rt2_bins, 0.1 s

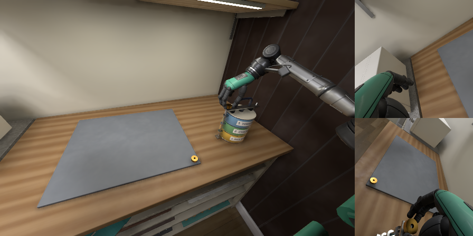R 499 -428 200, 0 0 -100, 31 95 0, 25, tips 15 27 125, 24 67 125, 6 66 126, -10 40 66, -22 39 60. L 418 331 313, 0 0 -100, -98 -17 0, 96, tips 15 12 123, 21 -106 124, 4 -106 125, -13 -107 122, -28 -104 102. Base. Camera 150 -34 460, 74 -32 -59, -36 -93 5

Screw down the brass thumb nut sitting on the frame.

0 128 128 128 128 128 116 236 128 130 128 128 126 128 128 126 128 128 128 128 128 128 128 128 128 128 128 128 128 0 128 128 128 128 128 128 128 128 128 128 128 128 128 128 128 128 128 128
